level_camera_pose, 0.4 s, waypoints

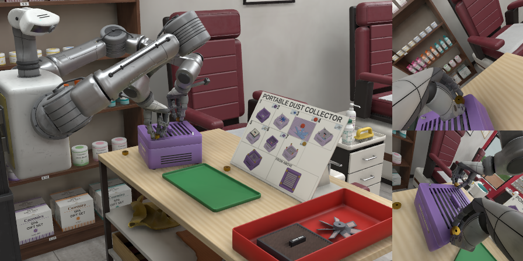R -152 533 1615, 0 100 0, 63 0 78, 18, tips 16 33 134, 25 67 135, 7 68 136, -11 47 60. L -74 534 1831, 0 100 1, 48 1 -88, 17, tips 16 -34 134, 25 -67 135, 7 -68 135, -12 -47 60. Base. Camera 669, 0 31 95, 100 1 0
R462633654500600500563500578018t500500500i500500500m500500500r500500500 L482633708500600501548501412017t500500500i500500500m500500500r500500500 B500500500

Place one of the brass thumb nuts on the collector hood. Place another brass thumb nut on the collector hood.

R462633654500600500571500570004t498510498i500497499m500494498 L482633708500600500558500418003t499499500i500500499m500501499
